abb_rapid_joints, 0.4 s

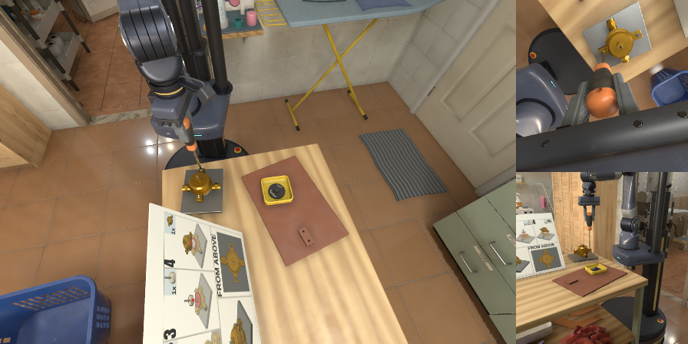R joints -26 13 83 0 85 117, 405 167 1088, -1 0 -100, 100 -3 -1, 31. Torso joints 462. Base. Camera 774 362 1507, -53 -3 -84, -7 100 0
MoveAbsJ [-25.6,13.3,82.9,0.3,84.5,117.5], vmax, fine, tool0;
g_MoveTo 31.0;
Set_torso [461.8];
Set_base [0.0,0.0,0.0];

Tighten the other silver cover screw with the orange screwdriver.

MoveAbsJ [-25.8,13.5,82.6,-0.2,84.9,64.1], vmax, fine, tool0;
g_MoveTo 21.5;
